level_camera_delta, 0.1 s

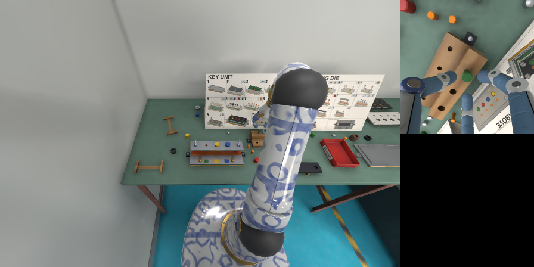R 319 598 507, 0 100 -1, -3 1 100, 36, tips 0 -26 146, 23 13 147, -23 13 146. Base. Camera 687, 0 79 61, 100 0 0

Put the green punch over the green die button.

R499500500500500500499t500500500i500500500m501499500 B500500500
